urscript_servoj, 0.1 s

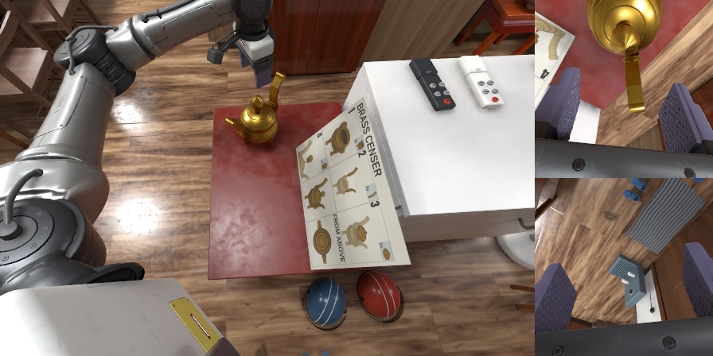R joints 23 122 -14 125 121 -83 23, 305 -457 468, 0 0 -100, 0 -100 0, 94. L joints 68 59 -57 99 81 -104 -162, 521 386 314, 1 0 -100, 30 95 0, 70. Torso joints 418. Base. Head 44 68. Camera 201 39 743, 27 26 -93, 69 -72 0
servoj([0.3930, 2.1253, -0.2359, 2.1746, 2.1071, -1.4500, 0.3944]) # right
rq_move(0) # right
servoj([1.1791, 1.0367, -0.9993, 1.7266, 1.4083, -1.8176, -2.8338]) # left
rq_move(64) # left
set_torso([0.418])
set_base([0.000, 0.000, 0.0000])
set_head([0.7604, 1.1818])

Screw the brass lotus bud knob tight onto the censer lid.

halt
